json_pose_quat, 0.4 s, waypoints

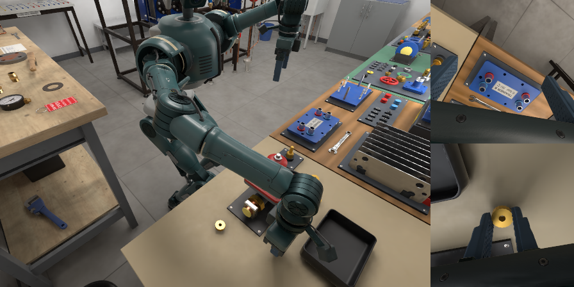R 554 -501 812, 1 -1 -100, -33 -94 1, 26. L 395 10 1022, 0 0 -100, 0 100 0, 110. Base. Camera 507 -779 1354, -31 67 -67, 90 43 1
{"right": {"position": [0.554, -0.501, 0.812], "rotation": [0.004, 0.985, -0.170, 0.005], "gripper": 0.026}, "left": {"position": [0.395, 0.010, 1.022], "rotation": [0.000, -0.001, 1.000, 0.000], "gripper": 0.110}, "base": [0.000, 0.000, 0.000]}

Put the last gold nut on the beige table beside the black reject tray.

{"right": {"position": [0.554, -0.501, 0.797], "rotation": [0.004, 0.986, -0.168, 0.006], "gripper": 0.000}}
